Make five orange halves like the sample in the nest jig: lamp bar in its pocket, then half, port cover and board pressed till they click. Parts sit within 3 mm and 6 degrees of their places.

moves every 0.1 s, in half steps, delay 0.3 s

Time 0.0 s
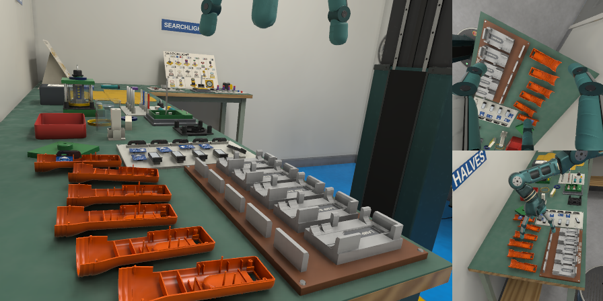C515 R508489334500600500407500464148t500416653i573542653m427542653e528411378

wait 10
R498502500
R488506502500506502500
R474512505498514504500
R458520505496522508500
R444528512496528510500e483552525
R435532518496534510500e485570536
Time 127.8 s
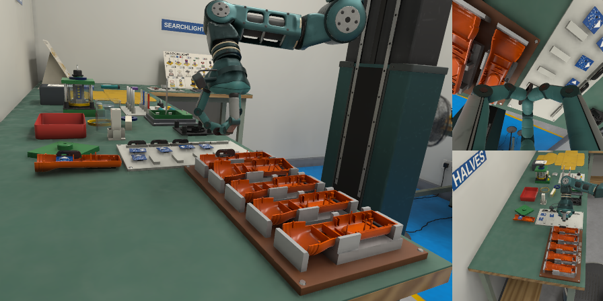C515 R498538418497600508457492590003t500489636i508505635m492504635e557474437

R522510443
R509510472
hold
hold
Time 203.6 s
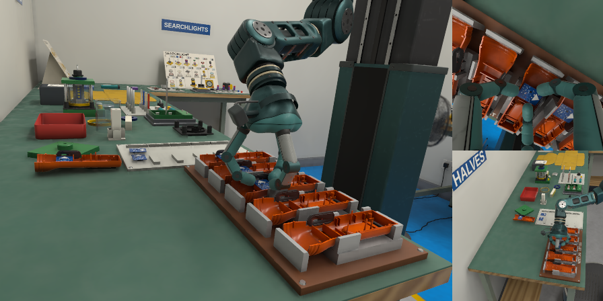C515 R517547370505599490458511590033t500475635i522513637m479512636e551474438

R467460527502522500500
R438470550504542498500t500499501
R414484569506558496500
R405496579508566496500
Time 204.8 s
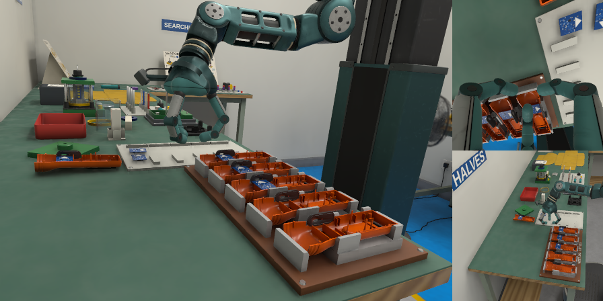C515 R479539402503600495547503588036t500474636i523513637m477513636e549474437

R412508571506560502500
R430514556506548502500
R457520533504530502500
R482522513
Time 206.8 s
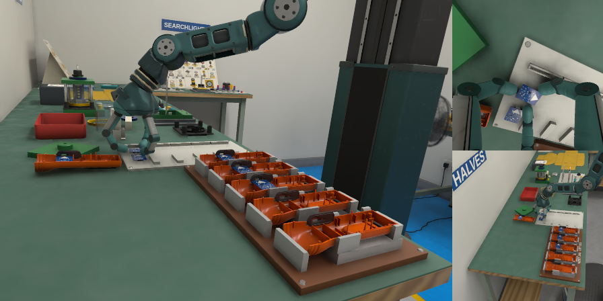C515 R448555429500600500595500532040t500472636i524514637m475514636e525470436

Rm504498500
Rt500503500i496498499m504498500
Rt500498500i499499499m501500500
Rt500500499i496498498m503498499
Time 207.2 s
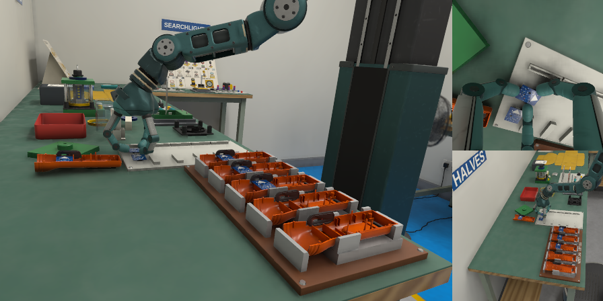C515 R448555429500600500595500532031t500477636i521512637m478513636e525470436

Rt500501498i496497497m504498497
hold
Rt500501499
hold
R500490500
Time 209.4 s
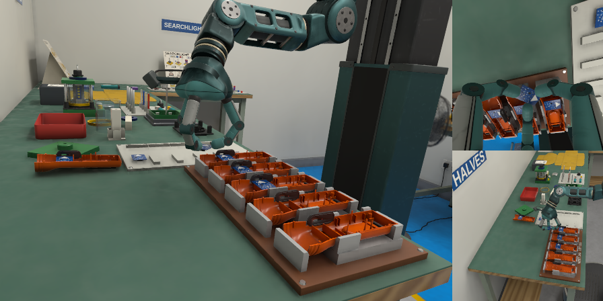C515 R489539388502600496533504594029t500478635i519511636m479512636e552474438

R585500415492446500500
R577502421492450500500
R562504438494462500500
R541506459496476500500
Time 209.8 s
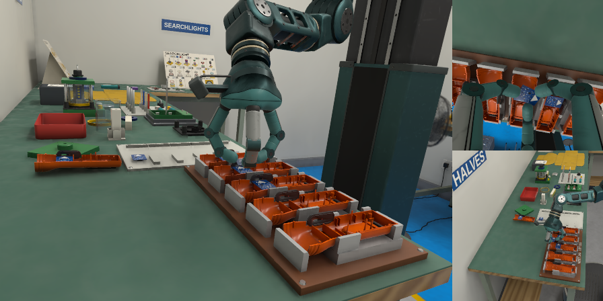C515 R510539367503600493487507599029t500478635i519511636m479512636e550474437

R519508479498488500500
R506504492
R502502498500498498500
R500500500
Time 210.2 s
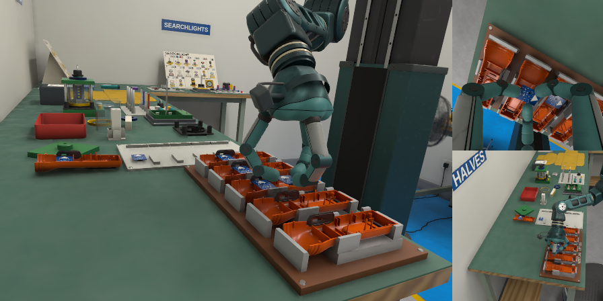C515 R523539354504600491459510591029t500478635i519511636m479512636e547474432

hold
hold
R498512498500502500500
R496524498500504500500
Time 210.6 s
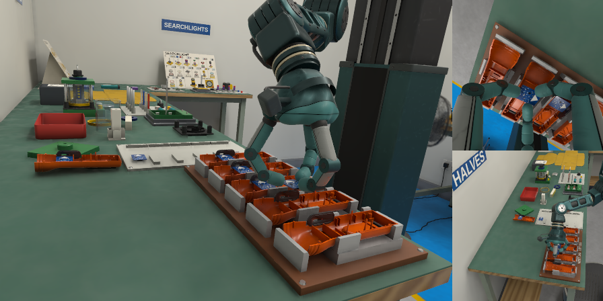C515 R524540353505599491457510590029t500478635i519511636m479512636e546474431

R498526500500504500500
R500522500
R504514500
R506508502
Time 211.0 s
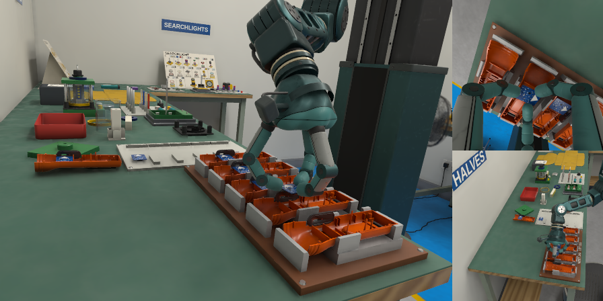C515 R524542353505599491458510590029t500478635i519511636m479512636e546474430

R504508504
R502510502
hold
hold
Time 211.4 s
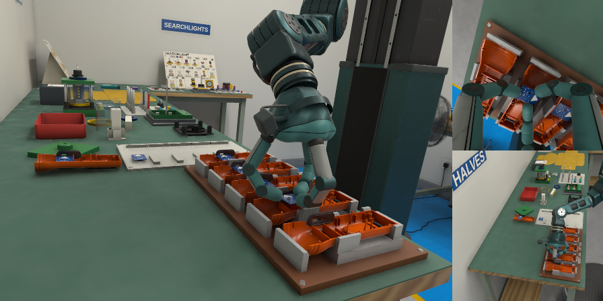C515 R524546353504599491459510591029t500478635i519511636m479512636e546474430

hold
Ri498499499m502499499
Ri499500500m501500500
Rt500499500i501501500m499501500
Rt500498500i502501500m498501500
Rt500497500
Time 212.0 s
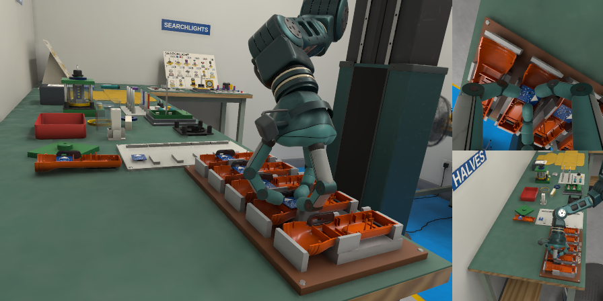C515 R525547353504599491459510591029t500478635i519511636m479512636e546474430

Rt500498500
R500488500
R500470500m499501500
R484462513i501501500
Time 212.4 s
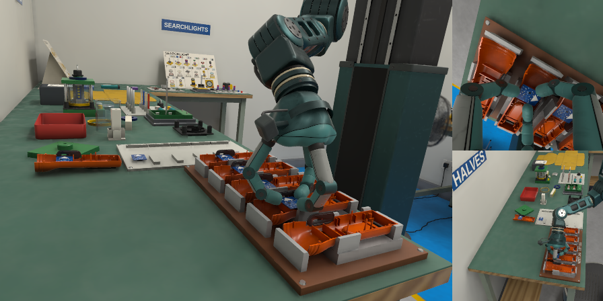C515 R525547353504599491459510591032t500476635i521512636m478513635e546474430

R461464535t500499501
R438474556502500500500m500500501
R420488569504500502500t500499501
R408498577506502502500t500499501
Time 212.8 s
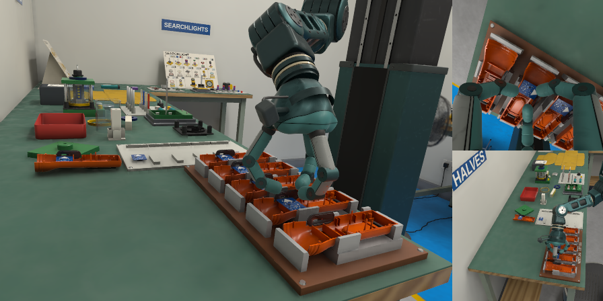C515 R523542354504599491459510591034t500475635i521512636m477513636e546474432

R406502577506502502500i501500500
R406502577
R409500579504500504500
R407500581506500504500
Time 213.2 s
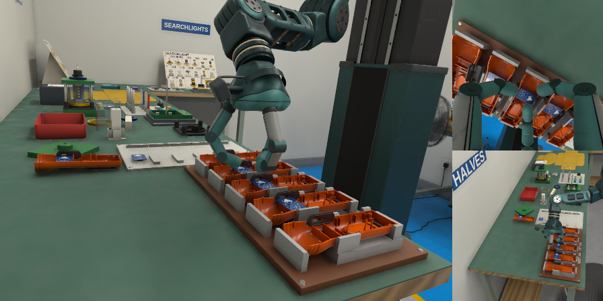C515 R508539368504600492459509591035t500474636i522513636m477513636e546474433

R407500579506500502500
R406500577506502502500
R407502579506502502500
R407502579506500502500
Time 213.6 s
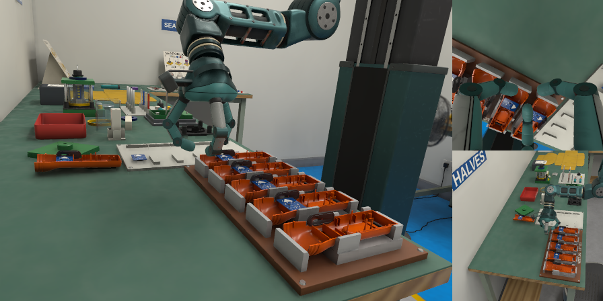C515 R488539385502600495460506591036t500474636i523513636m477513636e539473432

R407500579506500502500
R418504571
R434512558504500504500
R457518537
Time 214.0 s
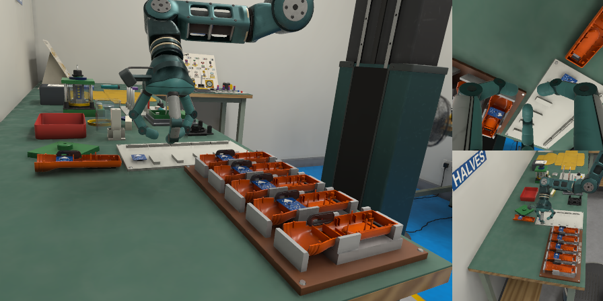C515 R471539400502600497461503592036t500474636i523513636m477513636e524470432

R479522517
R494518502
R500510498
hold
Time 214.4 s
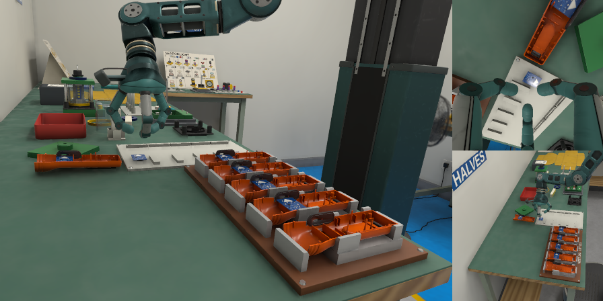C515 R454541414500600500460500592036t500474636i523513636m477513636e510464434

hold
hold
R498518502500496500500t500495500i504503500m496502500
R496538504500490502500
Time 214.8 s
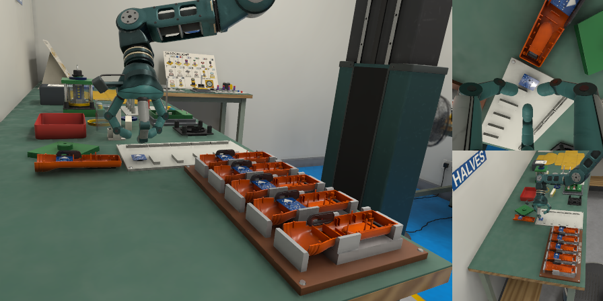C515 R453544415500600500460500592036t500474636i523513636m477513636e508463434

R496540504500490502500
R496534502498492502500m498501500
R498526500
R500520500
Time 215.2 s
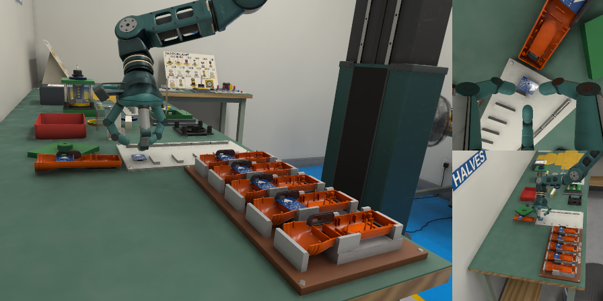C515 R452549416499600500456499590044t500469636i526515636m474515636e505461434

R500512500
R500506500
R498502504500502500500
R496502508500506500500
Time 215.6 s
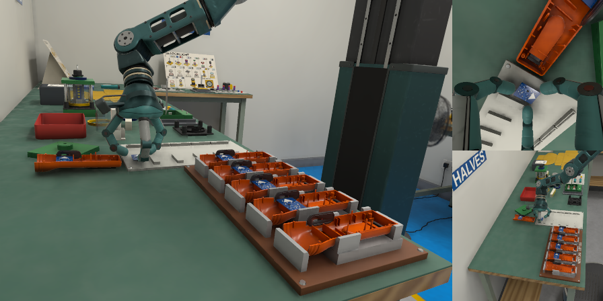C515 R452554416498600500454500589046t500469636i527516636m473516637e498457434

R496500510500508500500
R496500512500510500500
R496500512500508500500
R496500510
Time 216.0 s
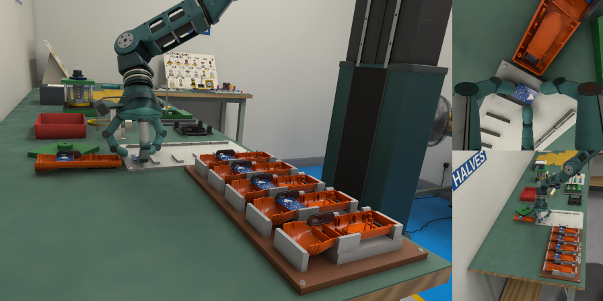C515 R452555417498600500457500590046t500469636i527516636m473516637e496455435

R498500502
R502500494502500498500
R506500490
R506500490500498498500
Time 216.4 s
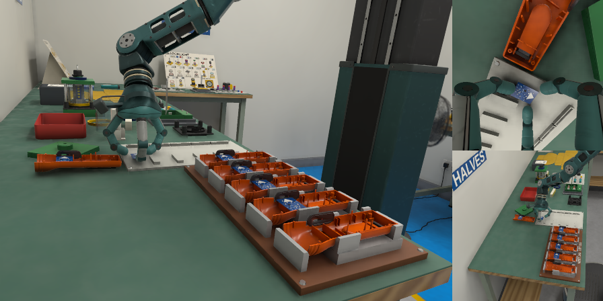C515 R451555419498600500461500592046t500469636i527516636m473516637e496456436

hold
R500498498
hold
hold
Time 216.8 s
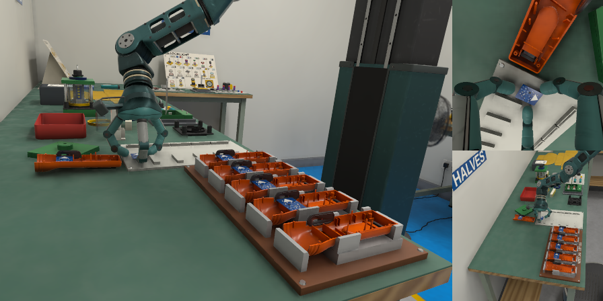C515 R452555417500600500460500592046t500469636i527516636m473516637e496456435

Rt500501500i498499500m503499500
Rt500507500i493496500m507496500
Rt500510500i491495500m509495500
Rt500505500i496498500m505497500
Rt500503500i496498500m504498500
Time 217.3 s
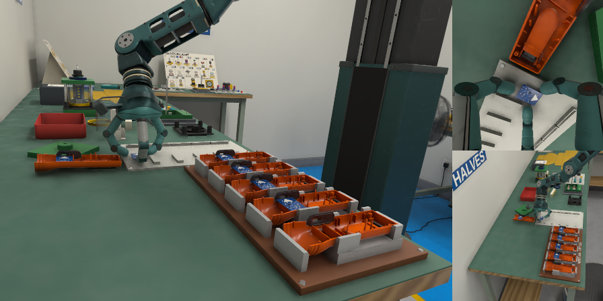C515 R452555417500600500460500592046t500469636i527516636m473516637e496456435

Rt500502500i501500500m500500499
hold
Rt500499500i498499499m503499499
Rt500500498i495497497m505497497
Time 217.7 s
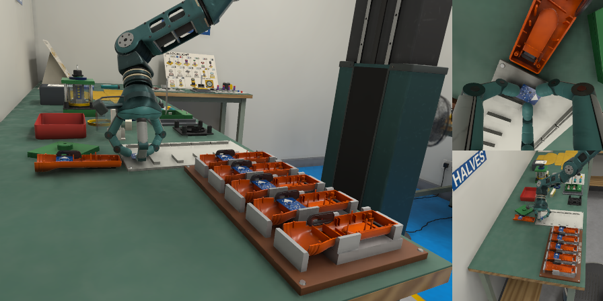C515 R452555417500600500460500592030t500477636i521512636m480512637e496456435

hold
R500498500i495497498m505497498
R500482498
R500462498
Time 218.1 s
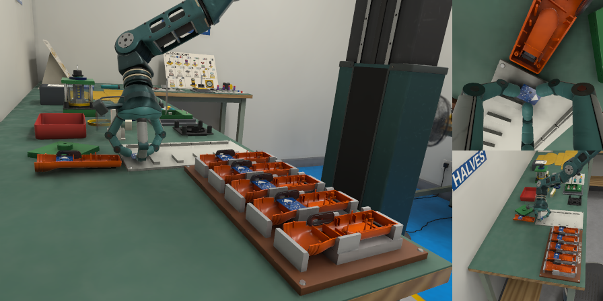C515 R452555417500600500460500592029t500478636i521512636m480511636e496456435

R504440496
R512424490
R535438467
R566468436498498498500
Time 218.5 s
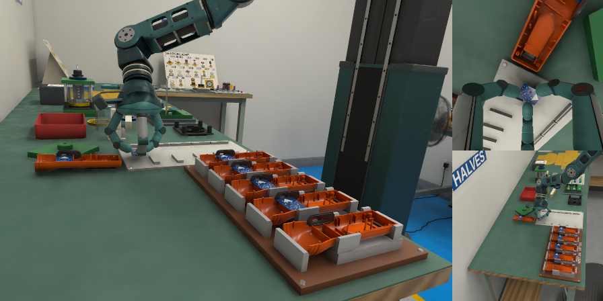C515 R452552417500600500460500592029t500478635i520512637m480511637e502460435

R587492413
R591498405496500498500
R591500407496500498500
R591500409496498498500
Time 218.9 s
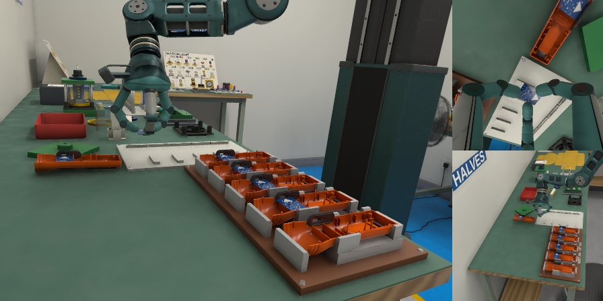C515 R459539410500600499459500591029t500478635i520512637m481511637e516467433

R591500411496498498500
R591500409494500496500
R591502409
R591502409496498498500
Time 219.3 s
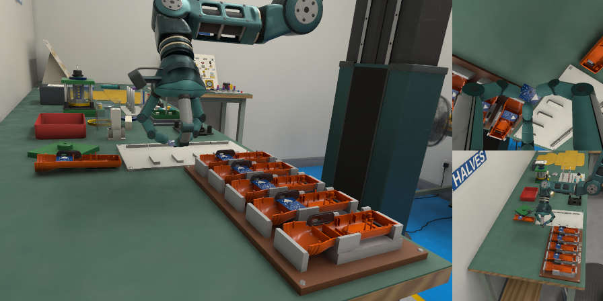C515 R476539393501600498459502591029t500478635i520512637m481511637e532472430

R589500409494498498500
R589500407
R589500407494500498500
R589500409
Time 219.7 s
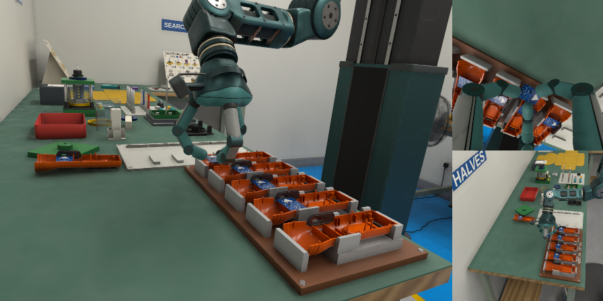C515 R498539371502600496458505591029t500478635i520512637m481511637e541473430

R587500411496498498500
R581500417496498498500
R562502434496500498500
R539508457496500498500
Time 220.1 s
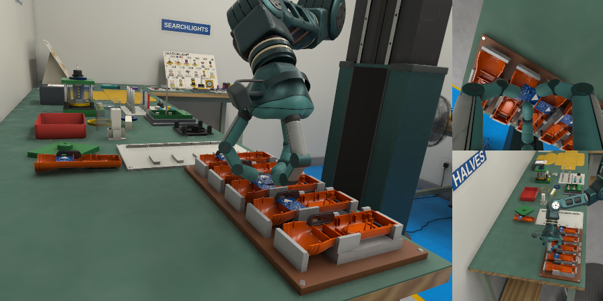C515 R518539351503600493458508590029t500478635i520512637m481511637e543473426

R517508479
hold
R500500500
hold
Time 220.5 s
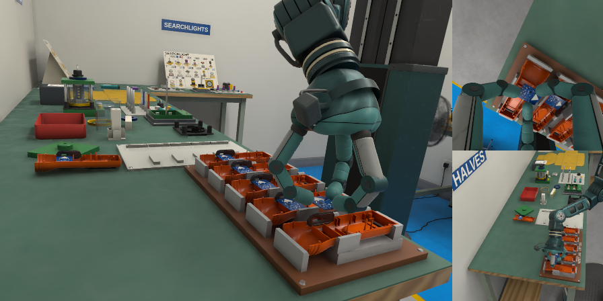C515 R532540337504600491457510590029t500478635i520512637m481511637e543472419

hold
R500508500500498500500
R500520500500496500500
R500524500500496500500
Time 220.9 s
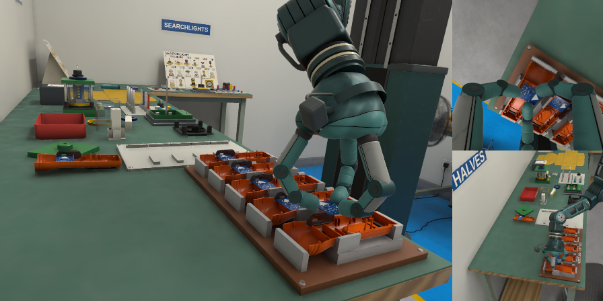C515 R532540336504599490457511590029t500478635i520512637m481511637e543472419

R502524500
R504518502
R506510502
R504508502
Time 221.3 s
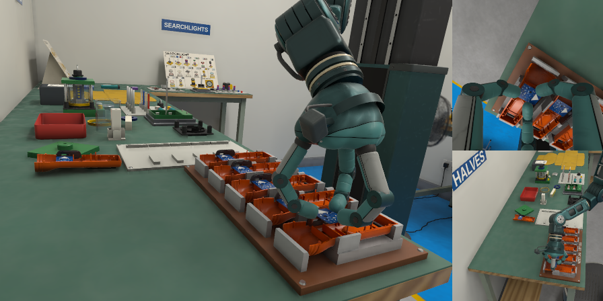C515 R532543336505599491456510589029t500478635i520512637m481511637e543472418

R502508502
R500506500
Ri495497497
hold
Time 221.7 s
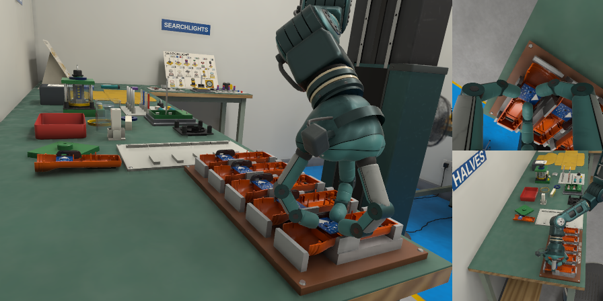C515 R533546336505599491455510589029t500478635i521512637m481511637e543472417

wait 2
Rt500499501i497498498m502499498
Rt500497501i500500499m499501499
Rt500496502i502501500m497502500
Rt500496501m496502500
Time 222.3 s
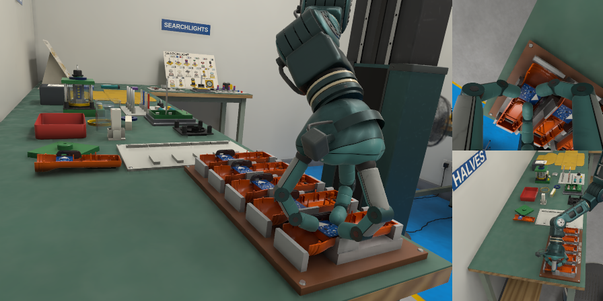C515 R533547336505599491455510589028t500478634i521512637m481511637e543471417

Ri502501500
R500496502t500498501m497502501
R500482502
R500464500
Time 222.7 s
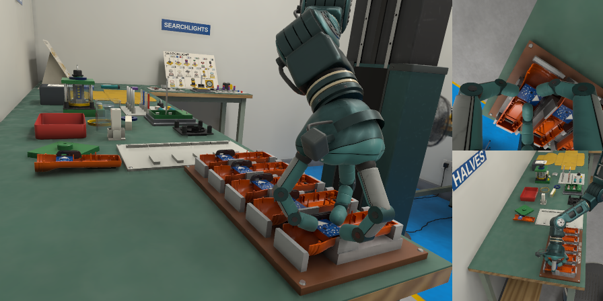C515 R533547336505599491455510589033t500475636i522513636m479512636e543471417

R500446500m500500501
R500440502504504502500m501499500
R498460502510510504500
R498488502516514505500
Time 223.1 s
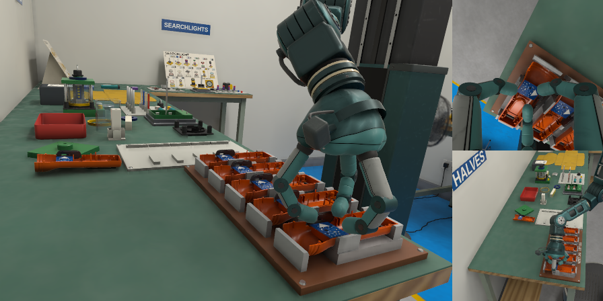C515 R533543336504599491455511589037t500473637i523513636m476514637e543472418

R498508502512512506500
R498516500506506504500
R500512502
hold
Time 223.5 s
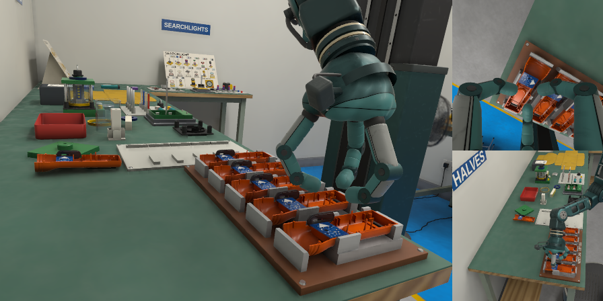C515 R533535337502600497461504592037t500473637i523513636m477513637e544472418

R500500502500500500500
hold
Rt500509503i495497502m505497502
R500500498t500505506
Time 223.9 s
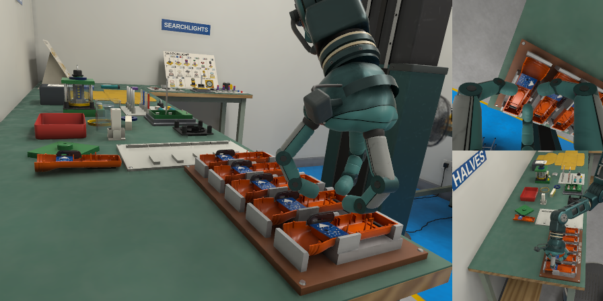C515 R533537338500600500463500593037t500473637i523513636m477513637e544472417

Rt500505506i495497502m505497502
Rt500507505i495497502m505497502
Rt500509503i495497502m505497502
Rt500510501i495497502m505497502
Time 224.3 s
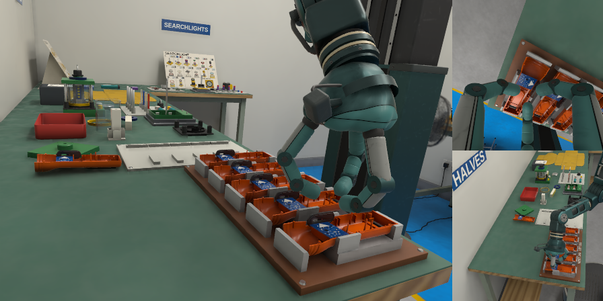C515 R533537338500600500463500593028t500479640i520511638m480512639e544472417

Rt500512498i494497501m506497501
Rt500513497i494497501m506497501
Rt500513496i494497501m506497501
Rt500510497i494497501m506497501
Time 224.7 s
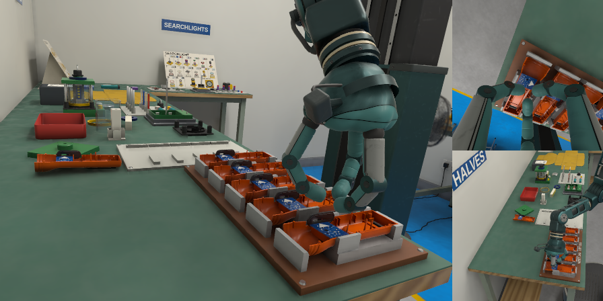C515 R533537337500600500463500593014t500487645i514508641m485508641e544472417

Rt500507497
Rt500506497i494497500m506497500
Rt500506497i494497500m506497500
R500502500t500506497i494497500m506497500
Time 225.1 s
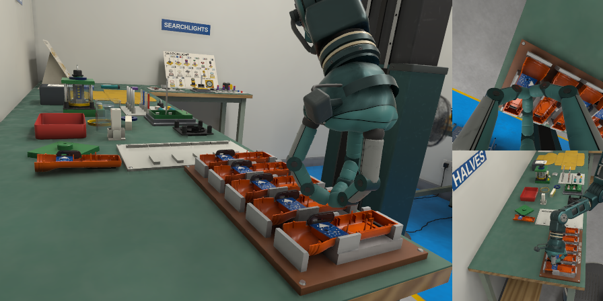C515 R533537337500600500463500593001t500498644i510506643m490506643e544472417

R500504500t500504499i494497500m506497500
R500508500t500502501i494497500m506497500
R500510500t500502501i494497500m506497500
R500510500i494496500m507496499
R500508500i493496498m508495497
